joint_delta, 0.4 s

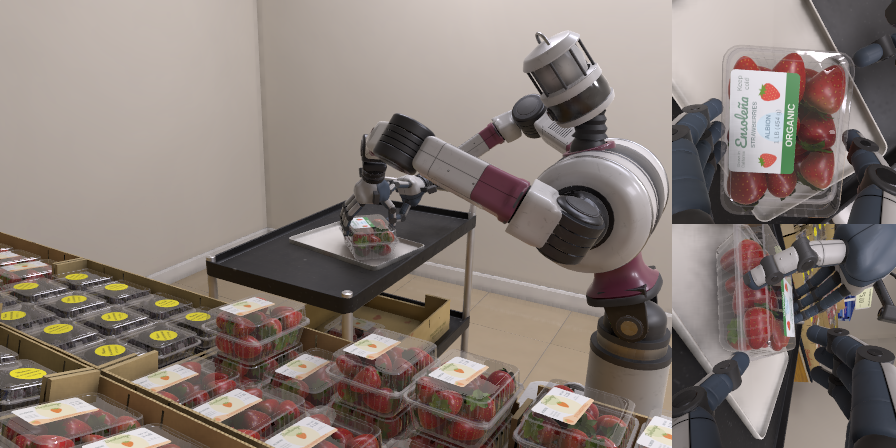R joints 137 35 29 83 -133 49 61, 720 -131 949, 27 92 -27, 20 22 95, 63, tips 0 -44 145, 23 30 147, 0 37 147, -23 34 147. L joints 135 9 61 74 -62 -57 101, 708 -19 928, 22 -22 -95, -71 -70 0, 114, tips 0 67 145, 23 -64 147, 0 -65 147, -23 -65 147. Torso joints 108. Camera -101 1340 1436, 53 -79 -30, -83 -56 -1

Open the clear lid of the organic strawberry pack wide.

R550553531643625297459563t500470500i500540500m500533500r500536500 L501501501501501500500485t500471503i500517503m500519503r500515503
